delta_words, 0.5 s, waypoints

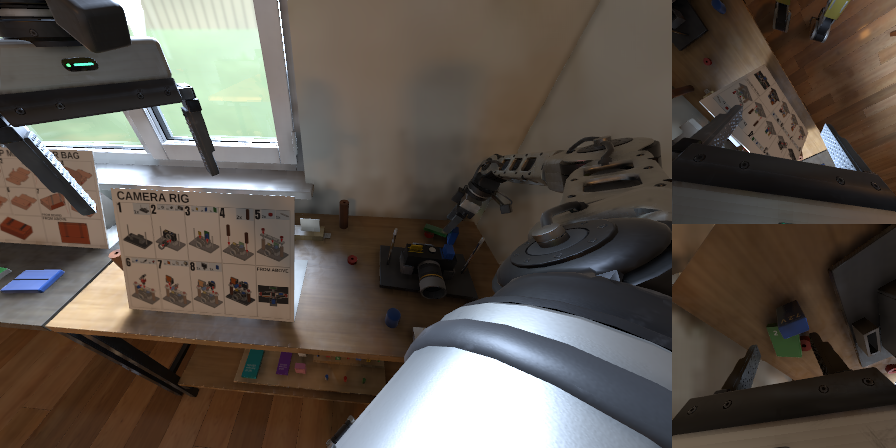R 370 476 552, -25 96 9, -49 -5 -87, 69. L -202 127 218, 0 100 0, -76 0 -65, 110. Base. Head -40 41. Camera 537, 0 66 75, 100 0 0

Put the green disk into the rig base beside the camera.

R left 12 down 43 away 5 tipnear 1 cw 1 tipright 2 L right 0 B500500500
